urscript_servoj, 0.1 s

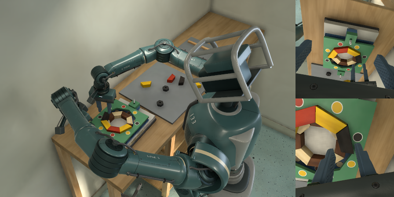R joints 100 13 -104 66 -76 83 -48, 553 -55 126, -1 1 -100, 99 17 0, 35. L joints 128 31 -126 80 -41 78 108, 510 157 255, -7 -28 -96, 97 -26 0, 110. Torso joints 405. Base. Camera 6 758 1139, 27 -66 -70, -93 -38 0
servoj([1.7367, 0.2231, -1.8128, 1.1582, -1.3295, 1.4473, -0.8368]) # right
rq_move(175) # right
servoj([2.2267, 0.5494, -2.2002, 1.3887, -0.7071, 1.3607, 1.8931]) # left
rq_move(0) # left
set_torso([0.405])
set_base([0.000, 0.000, 0.0000])

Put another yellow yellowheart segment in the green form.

servoj([1.8013, 0.2896, -1.8216, 1.2190, -1.2898, 1.4752, -0.7711]) # right
set_base([0.000, 0.000, 0.0001])
